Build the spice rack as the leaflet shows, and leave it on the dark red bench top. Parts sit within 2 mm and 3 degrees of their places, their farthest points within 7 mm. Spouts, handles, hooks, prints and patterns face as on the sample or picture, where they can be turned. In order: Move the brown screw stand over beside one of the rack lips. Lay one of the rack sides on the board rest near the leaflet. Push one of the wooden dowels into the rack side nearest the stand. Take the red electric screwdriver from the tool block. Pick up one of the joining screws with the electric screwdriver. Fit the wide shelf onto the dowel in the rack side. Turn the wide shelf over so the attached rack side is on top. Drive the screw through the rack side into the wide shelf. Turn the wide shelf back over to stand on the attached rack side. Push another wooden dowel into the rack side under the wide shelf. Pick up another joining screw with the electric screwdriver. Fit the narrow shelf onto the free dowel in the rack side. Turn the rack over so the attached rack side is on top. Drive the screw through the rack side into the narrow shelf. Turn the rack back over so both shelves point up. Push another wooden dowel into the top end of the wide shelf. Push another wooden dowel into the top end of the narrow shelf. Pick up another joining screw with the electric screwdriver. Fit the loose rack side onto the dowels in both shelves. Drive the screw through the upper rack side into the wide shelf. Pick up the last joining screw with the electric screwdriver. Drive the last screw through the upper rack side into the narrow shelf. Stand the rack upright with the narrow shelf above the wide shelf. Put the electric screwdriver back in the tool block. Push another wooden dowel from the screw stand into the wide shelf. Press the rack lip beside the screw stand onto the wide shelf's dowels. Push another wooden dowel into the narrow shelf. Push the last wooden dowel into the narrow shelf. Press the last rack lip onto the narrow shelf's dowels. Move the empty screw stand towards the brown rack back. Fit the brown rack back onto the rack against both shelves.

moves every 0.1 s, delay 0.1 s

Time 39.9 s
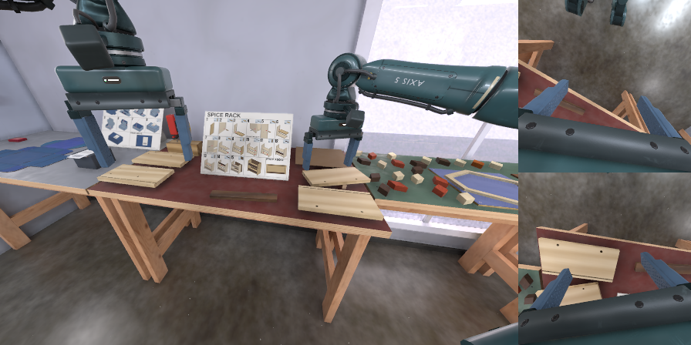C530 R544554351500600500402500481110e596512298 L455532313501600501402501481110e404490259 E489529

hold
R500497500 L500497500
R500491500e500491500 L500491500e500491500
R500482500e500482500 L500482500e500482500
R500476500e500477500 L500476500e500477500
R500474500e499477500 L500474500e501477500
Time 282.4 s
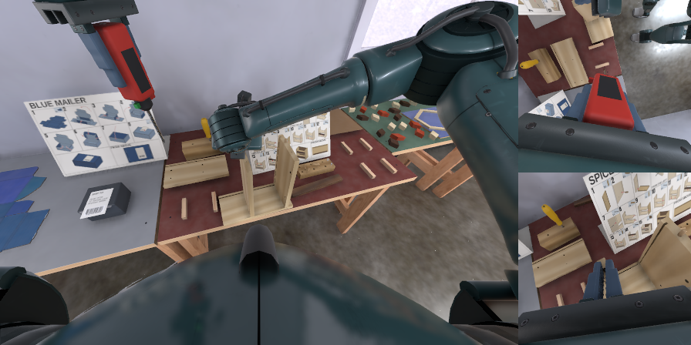C549 R487583348499571570600501501006e558517309 L441532331499600499475499403042e392501281 E500549

R500504499
R500506499
R500508499
R500510499
R500511500
R500511500
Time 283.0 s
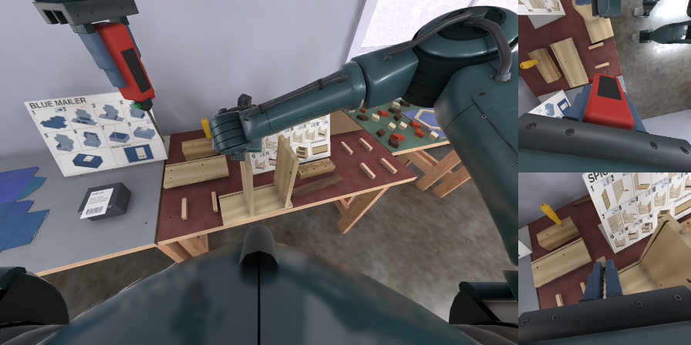C549 R487585348499571570600501501006e557519309 L441532332499600499475499403042e392501281 E500549

R500510500
R500509500
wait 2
R500506500
R500504500
R500502500500500500500
R500500499500500500514
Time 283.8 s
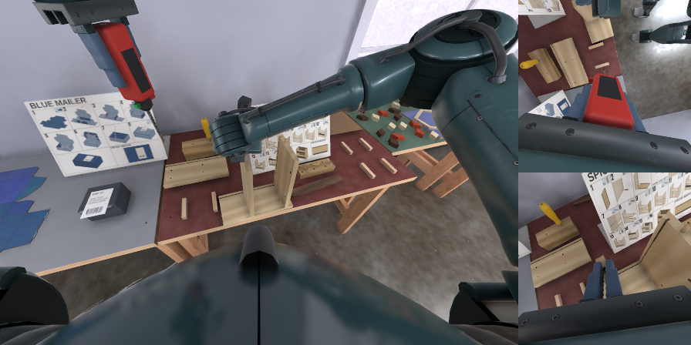C549 R487585348499571570600501501006e557519309 L441532332499600499475499403042e392502281 E500549

hold
hold
hold
R500499500
R500496500
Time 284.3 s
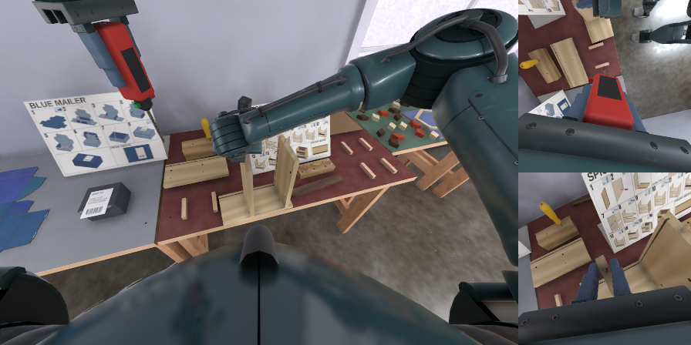C549 R487585348499571570600501501020e557519309 L441532331499600499475499403042e392501281 E500549

R501491500
R507486497
R516484493
R528485487
R538487482
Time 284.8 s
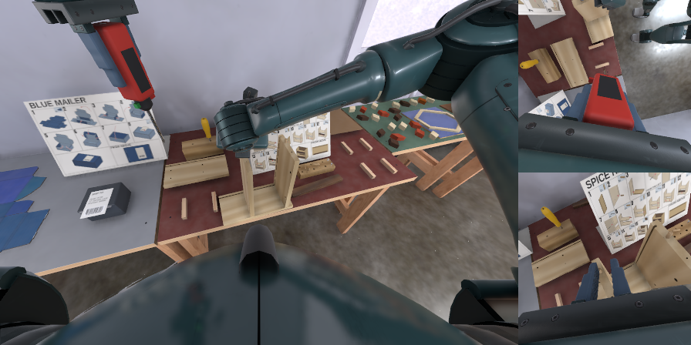C549 R491579346499571571600501501020e561516308 L441532331499600499475499403042e392501281 E500549

R542488481e540485488
R541490481
R532493485
R522496490
R511498495
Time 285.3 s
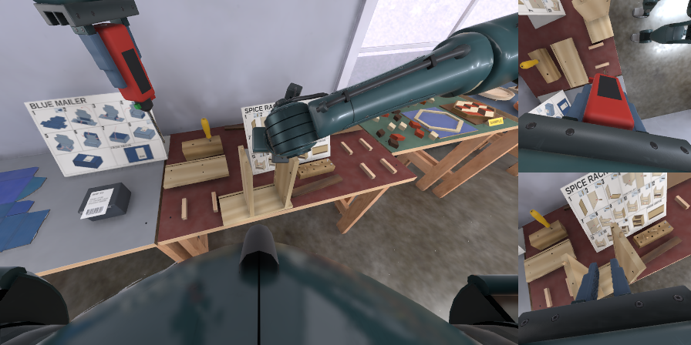C549 R511574337499571571600501501020e581510302 L441533331499600499475499403042e392502281 E500549

hold
hold
hold
hold
B500500499
B504499493
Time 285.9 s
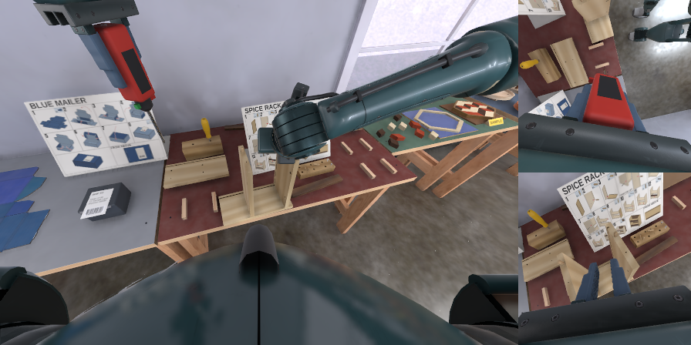C549 R512574336499571571600500501020e584509301 L441533331499600499475499403042e392502281 E500549

B511497481
B520495466
B527493453
B532491442
B537489434
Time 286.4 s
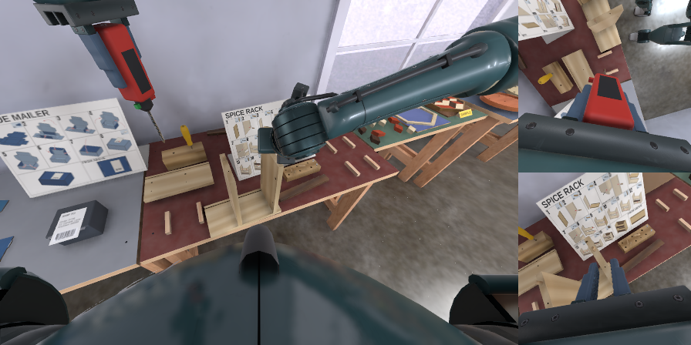C549 R512574336499571571600500501020e584509301 L442533331499600499475499403042e392502281 E500549

B540488428
B541487426
B541487426
B540488429
B536489435
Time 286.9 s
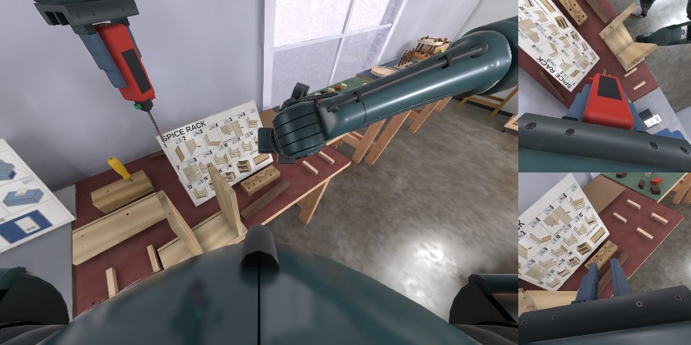C549 R512574336499571570600501501020e581509300 L442533331499600499475499403042e390502276 E500549

L500499499 B532491443
B526493453
B519495466
B511497480
hold
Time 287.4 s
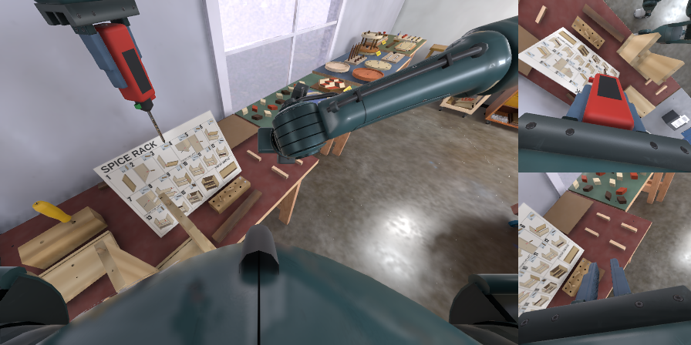C549 R512574336499571570600501501020e583509300 L442533331499600499475499403042e391501279 E500549

hold
hold
hold
hold
L505507503500499500500
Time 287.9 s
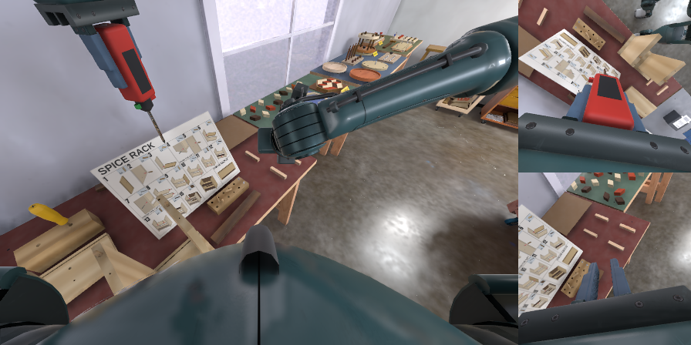C549 R512574336499571570600500501020e583509300 L442533332499600499475499403042e392502281 E500549

L509516507500498500500
L516528513500497500500
L521537517500495500500
L524541518500495500500
L525542518500495500500e516510519
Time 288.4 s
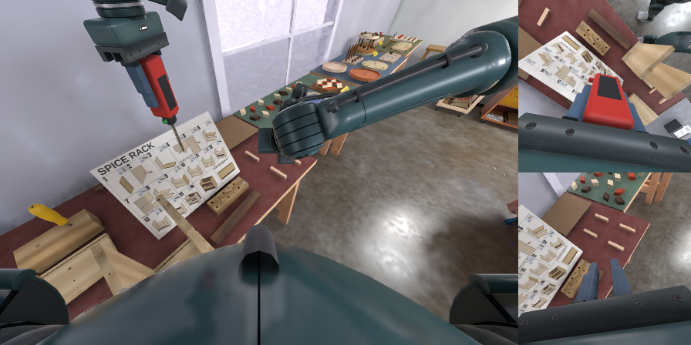C549 R512574336499571570600500501020e583509300 L449547337499600499481499402042e395505286 E500549

L525542519500494500500e518510519
L524542519500494500500e520512520
L524542520501495500500
L525542520501495499500
L525542519501494499500
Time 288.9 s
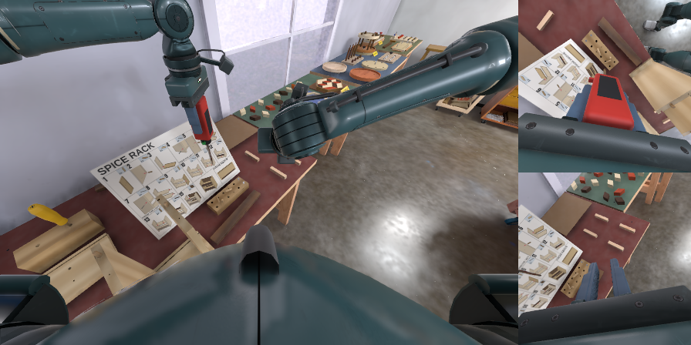C549 R512574336499571570600500501020e583509301 L462570348498600499490499400042e406511297 E500549

L525542519500494500500
L524542519500495500500
L524542520501495500500e531521516
L523541519501495500500e532521514
L522539517501495500500e530523511
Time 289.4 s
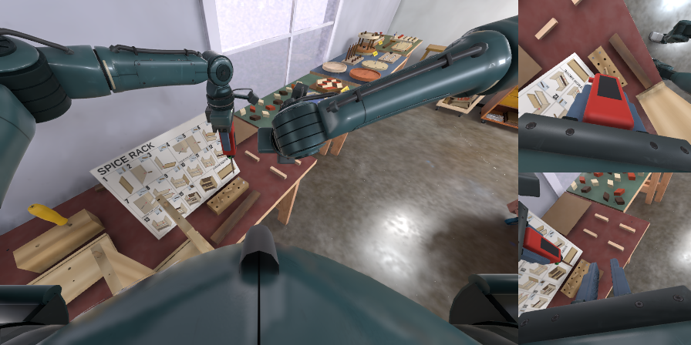C549 R512574336499571570600500501020e583509300 L476593358499600499501499400042e421523307 E500549

L516533513501496500500e524521508
L510527509e517518505
L504518504500499500500e509510502
L501511501
L500504500
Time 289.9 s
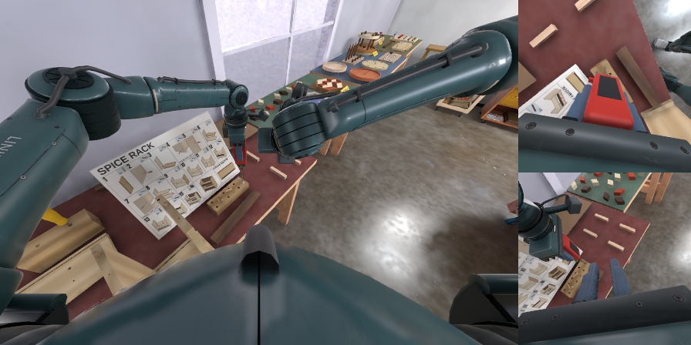C549 R512574336499571571600500501020e583509300 L482609363498600499505499400042e432533311 E500549

L500501500
hold
L500499500
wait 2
L500500499
L501502499500500499500
L500504499
L500505499
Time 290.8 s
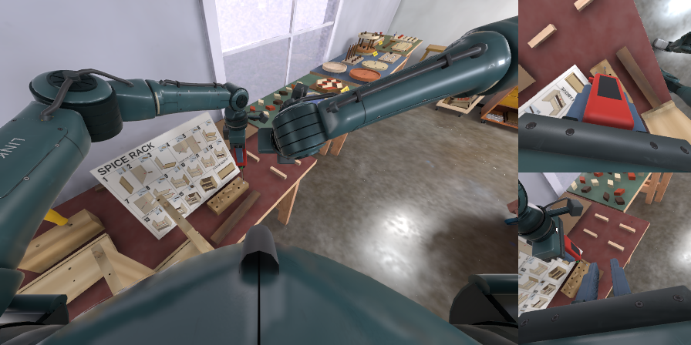C549 R512574336499571570600500501020e583509301 L482610362499600499505499400042e432534311 E500549

L500506500
L500506500
L500505500
L500507499
L500508499
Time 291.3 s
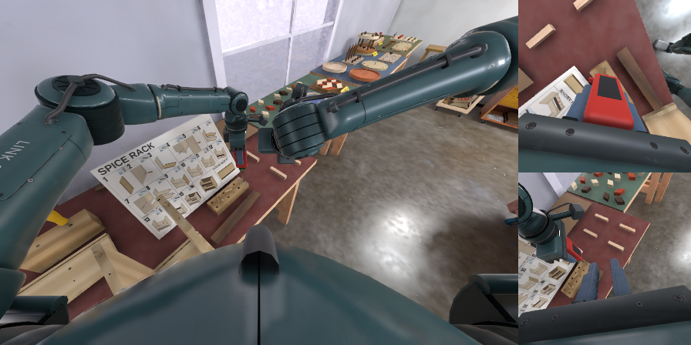C549 R512574336499571571600501501020e583509301 L482613363499600500505500400042e432536311 E500549

hold
hold
hold
L500505499
L500502499
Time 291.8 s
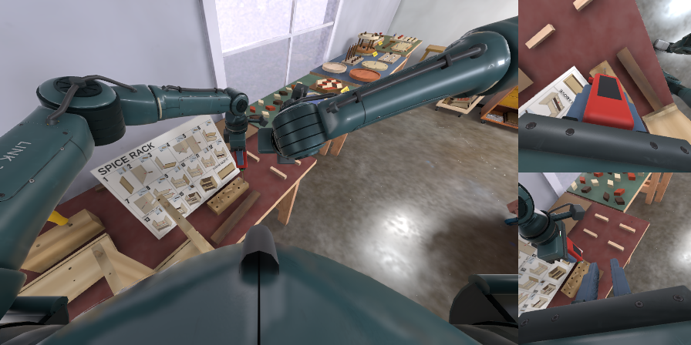C549 R512574336499571571600500501020e583509301 L482613363499600500505500400042e432536311 E500549

L500498499
L500492499
L500485500
L500481500
L500480500
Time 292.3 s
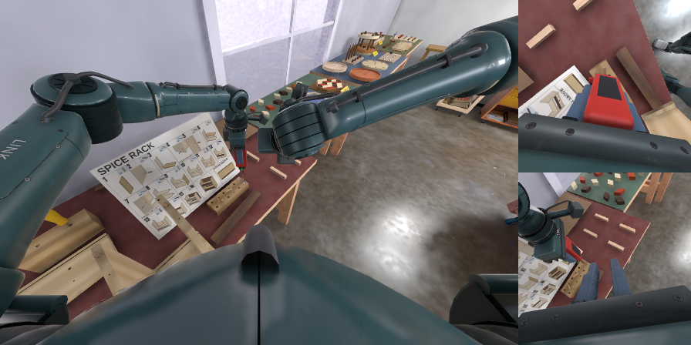C549 R512574336499571570600500501020e583509301 L482609362499600499505499400042e431534311 E500549

L500480500
L500481500
L500485500
L500489500
hold
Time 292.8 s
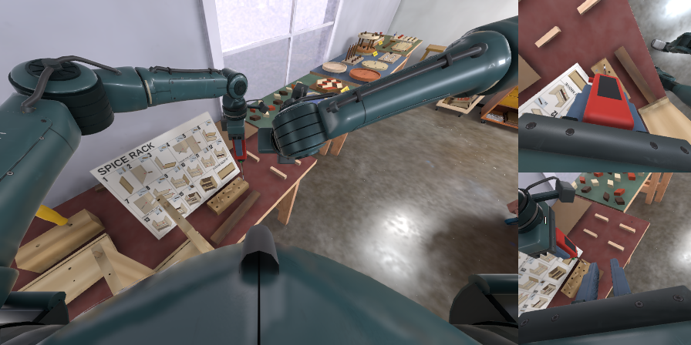C549 R512574336499571571600500501020e583509301 L482601362499600499505499400042e431530310 E500549

L500498500
hold
hold
hold
L494493499
L488485498e488489496
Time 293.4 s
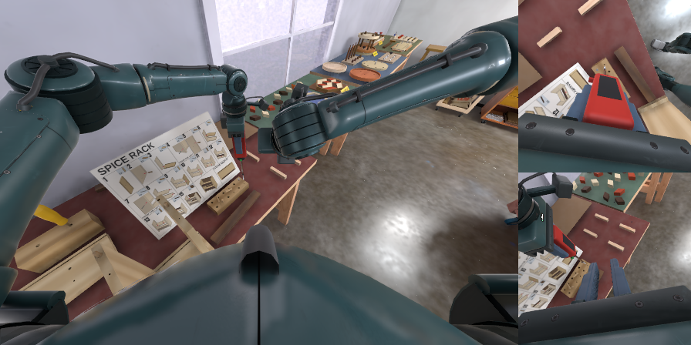C549 R512574336499571570600500501020e583509301 L482599362499600499505499400042e430530310 E500549

L479474496e480482493
L472466495e474479490
L468461495e472479488
L467461495e474481487
L467460495e475482485
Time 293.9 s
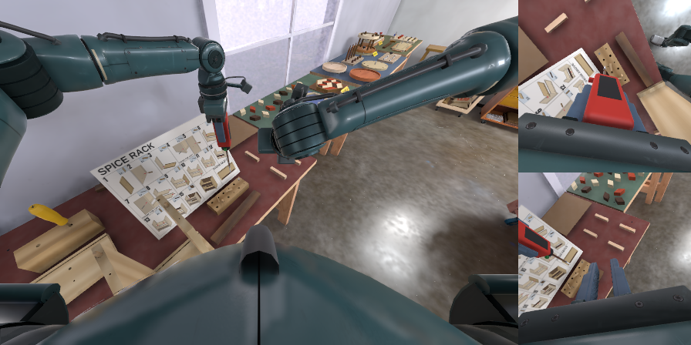C549 R512574336499571570600500501020e584509301 L467581360500600500505500400042e417519305 E500549

L467460494e477483485
L467460494e478484484
L468461495e481486485
L469461495e484486485
L470464495e486487486
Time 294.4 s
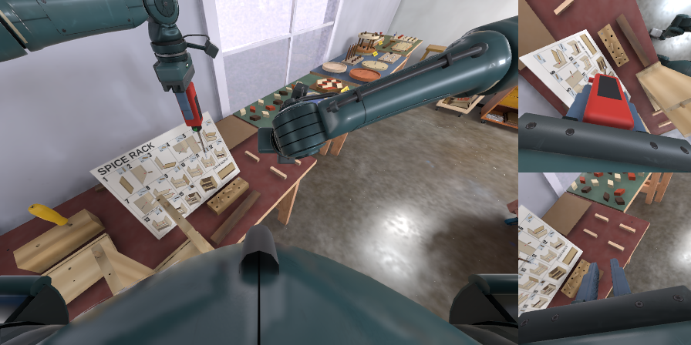C549 R512574336499571571600501501020e584509301 L451562357500600499506499400042e407512298 E500549

L476472496e490491490
L484480498e494495493
L493490499e498498497
L499496500e500498498
hold
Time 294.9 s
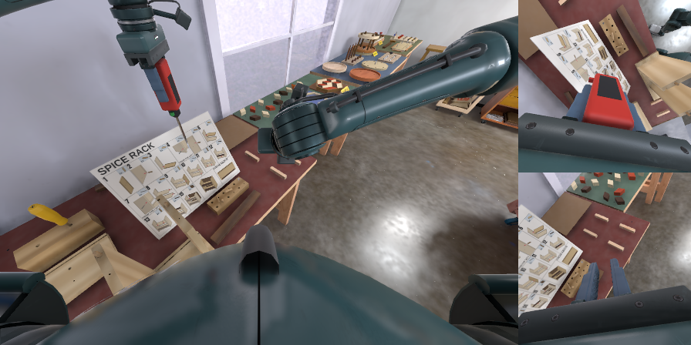C549 R512574336499571570600500501020e583509301 L442551356500600499506499400042e402508294 E500549

hold
L500500500 B499500501
B495503502
B488509505
B479516510
B470522514
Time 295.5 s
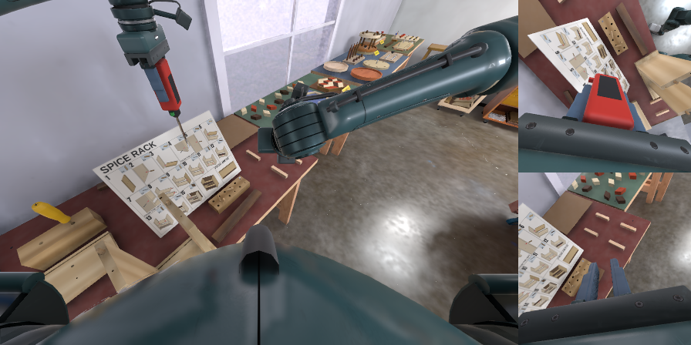C549 R512574336499571570600501501020e583509300 L442551356499600499506499400042e402508293 E500549

B464527517
B459531519
B456533520
B454534520
B454533521
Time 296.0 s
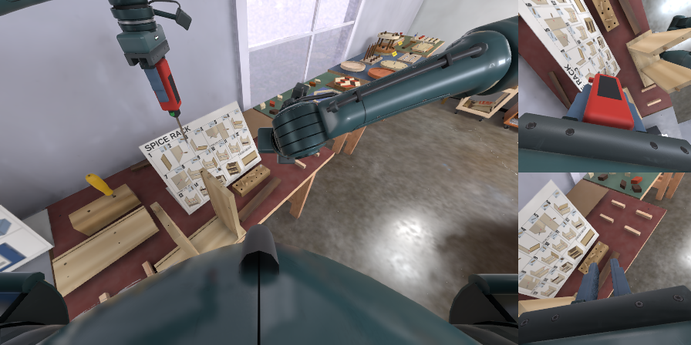C549 R512574336499571570600500501020e581509298 L442551356499600499506499400042e400508290 E500549

B457532520
B461529518
B466525515
B474519512
B482514509
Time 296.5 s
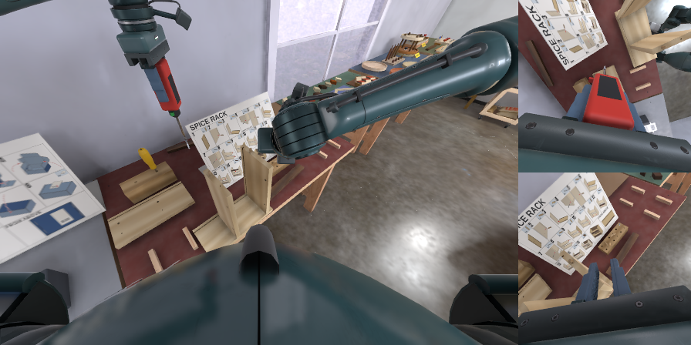C549 R513574336499571571600500501020e584509301 L442551356500600499506499400042e403508294 E500549

B491507505
B497503502
B498504502
B496509504
B493515506
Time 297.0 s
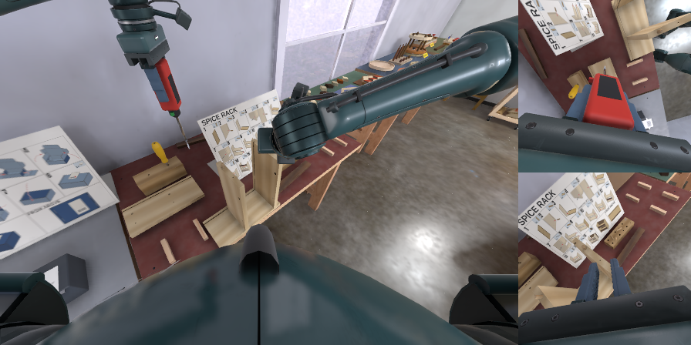C549 R512574336499571570600501501020e582509300 L442551356499600499506499400042e401508293 E500549

B490521508
B488525509
B486529511
B485531512
B483534513
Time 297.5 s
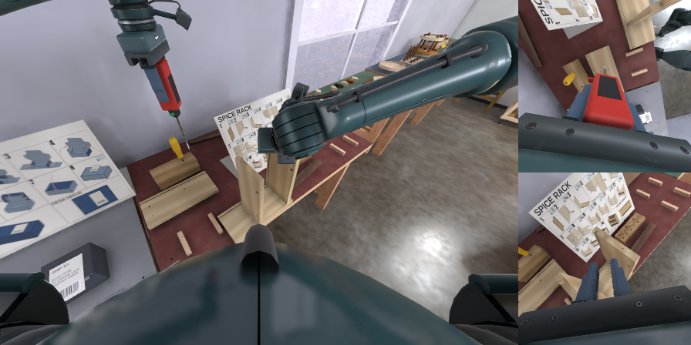C549 R512574336499571570600501501020e581509300 L442551356499600499506499400042e400508292 E500549

B483535514
B483536515
B483537515
B482536514
B483535513
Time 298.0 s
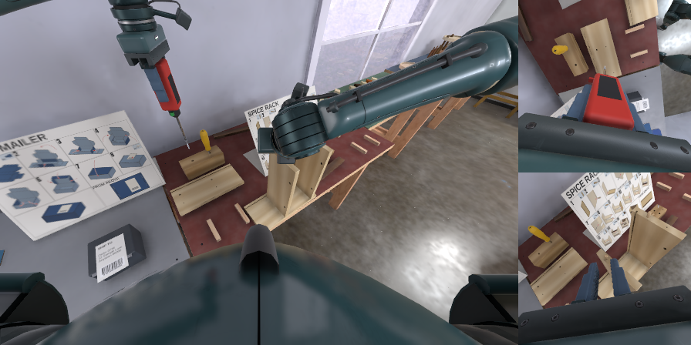C549 R512574336499571570600501501020e583509300 L442551356499600499506499400042e402508293 E500549

B484533513
B486530512
B487526511
B489523509
B491518507
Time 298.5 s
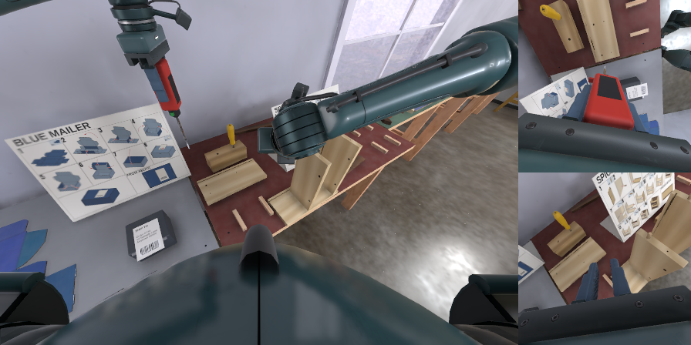C549 R512574336499571570600500501020e584509300 L442551356500600499506499400042e403508293 E500549

B494513505
B496508504
hold
hold
hold
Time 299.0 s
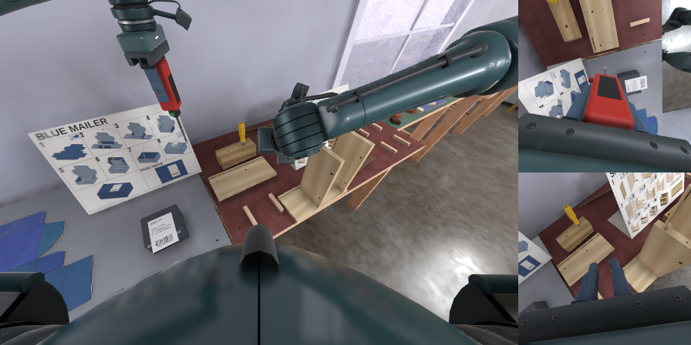C549 R512574336499571571600500501020e584509301 L442551356500600499506499400042e403508294 E500549

hold
hold
hold
hold
hold
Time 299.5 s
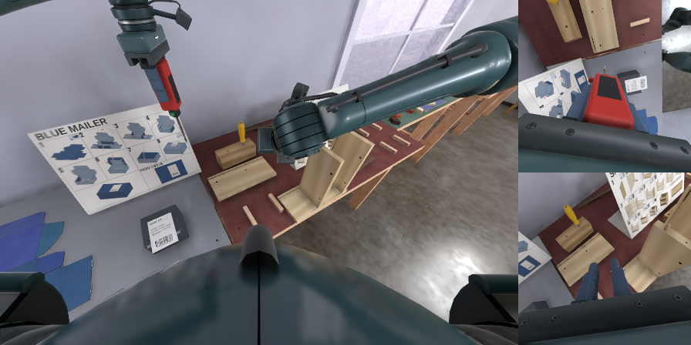C549 R512574336499571570600500501020e583509301 L442551356499600499506499400042e403508294 E500549

R498506502501501504540
R495514504503502510540
R492524508506504516540
R489530510507506521540
R487534511508506525540
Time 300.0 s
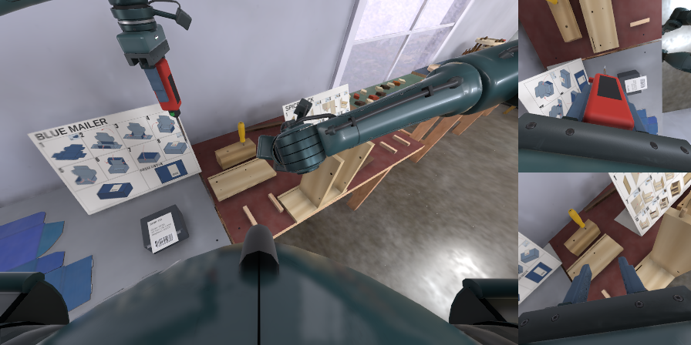C549 R510582338490566575598518497049e585516303 L442551356499600499506499400042e402508294 E500549

R488535512508506526540
R488535511508506526540
R488534511508506525539
R488534511507505526500e499551496
R487535511506503527500
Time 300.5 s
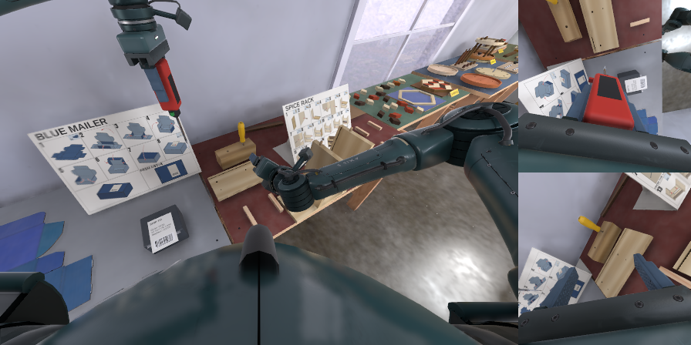C549 R503600345473545585578562492094e587543305 L442551356499600499506499400042e402508294 E500549

R487534511505501527500
R488535511504500527500
R489534511503498527500e497542484
R488534510502498528500e492540484
R488533510502498527500e486540484
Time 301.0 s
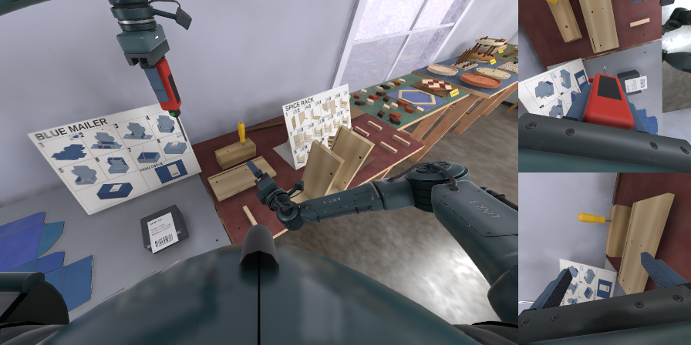C549 R496619351457521588538593497110e586569299 L442551356499600499506499400042e402508294 E500549

R489533510503498526500e480538484
R491530511502498521500
R491525511501498515500
R493517510501499508500
R496511507500500503500
